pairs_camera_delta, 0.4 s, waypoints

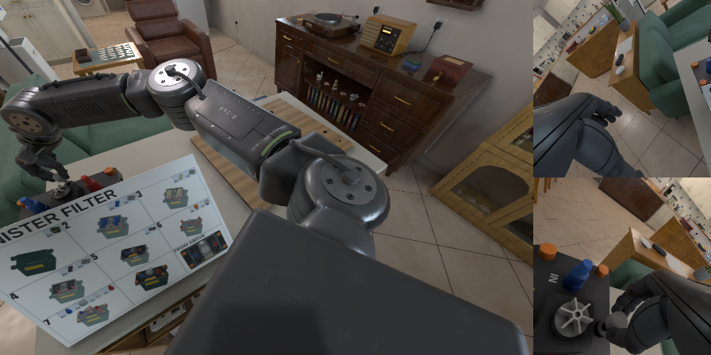R -534 -3 500, 0 62 79, -100 4 -3, 16, tips 12 24 104, 19 51 105, 6 53 106, -9 36 47, -18 36 43. L -521 167 76, 0 62 78, 89 36 -28, 81, tips 13 10 103, 18 -89 104, 3 -90 105, -11 -90 102, -24 -88 86. Base. Head -63 52. Camera 1409, 0 -62 -78

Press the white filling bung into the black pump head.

R: position x=-1 y=+5 z=+7 rotation rx=-0.1 ry=+0.0 rz=+0.0 grip=-15 thumb thumb_x=+3 thumb_y=+20 thumb_z=-7 index index_x=-2 index_y=-10 index_z=-4 middle middle_x=+0 middle_y=-11 middle_z=-4 ring ring_x=+0 ring_y=+0 ring_z=+0 little little_x=+0 little_y=+0 little_z=+0 | L: position x=+0 y=+0 z=+0 | base forward=+0 left=+0 turn_left=+0.0 | head pan=+0.1 tilt=+0.0
